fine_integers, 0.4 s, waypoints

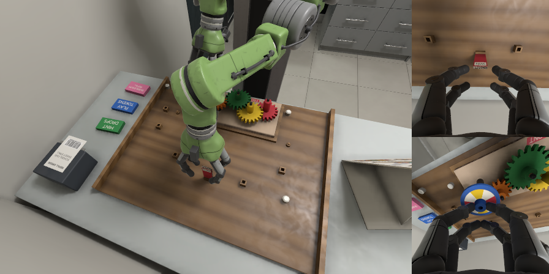R 375 -105 150, 32 -12 -94, 34 94 0, 16, tips 18 -16 146, 18 16 146, -18 7 143, -18 -6 143. L 655 0 110, 17 0 -99, 1 100 0, 40, tips 19 28 147, 18 -28 147, -18 -28 146, -18 28 147. Base. Camera 838 122 596, -48 -26 -84, -35 93 -9
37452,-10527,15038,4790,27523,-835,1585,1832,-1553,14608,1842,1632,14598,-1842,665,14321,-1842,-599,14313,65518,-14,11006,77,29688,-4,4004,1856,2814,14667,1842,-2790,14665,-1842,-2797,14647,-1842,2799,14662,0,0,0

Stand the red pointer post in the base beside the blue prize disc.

37497,-10540,13979,4664,27512,-814,100,1830,-603,14229,1842,233,14095,-1842,216,14136,-1842,-160,14132,65679,-29,8937,71,29669,-3,4008,1856,2822,14665,1842,-2800,14659,-1842,-2807,14642,-1842,2760,14654,-11,9,1
